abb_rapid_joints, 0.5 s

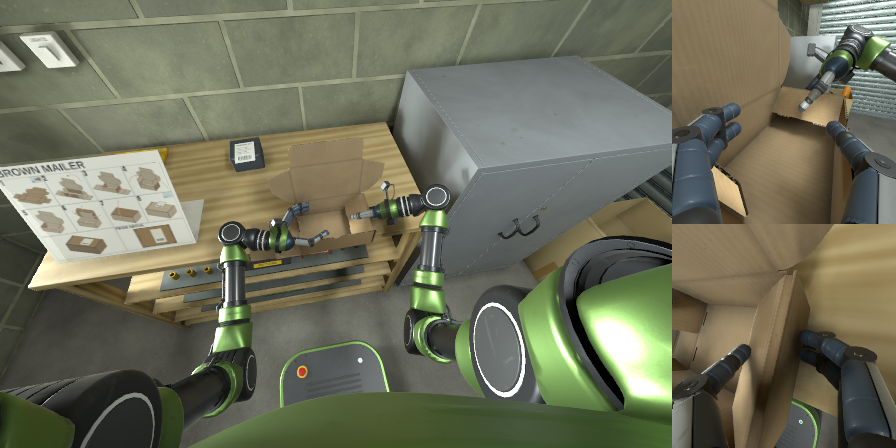R joints 19 6 110 75 -106 74, 544 -187 46, 48 46 -75, 32 -88 -34, 53, tips 0 -45 145, 12 24 147, -12 24 146. L joints -1 4 98 88 -105 10, 517 -15 89, 42 -91 -5, -91 -42 -7, 94, tips 0 56 145, 12 -55 147, -12 -56 147. Torso joints 521. Base. Head -10 57. Camera 100 -12 694, 54 -9 -84, -17 -99 0
T_ROB_R: MoveAbsJ [19.2,5.8,109.8,74.6,-106.5,74.0], vmax, fine, tool0;
T_ROB_R: g_MoveTo 52.6;
T_ROB_R: Set_thumb [0.0,-45.3,145.0];
T_ROB_R: Set_index [11.5,24.5,146.7];
T_ROB_R: Set_middle [-11.5,24.2,146.4];
T_ROB_L: MoveAbsJ [-0.6,4.0,98.0,88.1,-105.1,9.9], vmax, fine, tool0;
T_ROB_L: g_MoveTo 94.5;
T_ROB_L: Set_thumb [0.0,56.3,145.1];
T_ROB_L: Set_index [11.5,-54.9,146.5];
T_ROB_L: Set_middle [-11.5,-55.6,146.5];
Set_torso [521.2];
Set_base [0.0,0.0,0.0];
Set_head [-9.8,56.7];

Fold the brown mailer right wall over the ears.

T_ROB_R: MoveAbsJ [14.4,4.9,114.8,61.4,-105.1,78.7], vmax, fine, tool0;
T_ROB_R: g_MoveTo 44.9;
T_ROB_R: Set_thumb [0.0,-44.3,145.0];
T_ROB_R: Set_index [11.5,21.7,146.8];
T_ROB_R: Set_middle [-11.5,14.8,146.4];
T_ROB_L: MoveAbsJ [-0.6,3.9,96.2,88.3,-104.8,6.6], vmax, fine, tool0;
T_ROB_L: g_MoveTo 94.6;
T_ROB_L: Set_thumb [0.0,56.6,145.0];
T_ROB_L: Set_index [11.5,-55.6,146.2];
T_ROB_L: Set_middle [-11.5,-53.8,147.2];
Set_base [0.0,0.1,0.0];
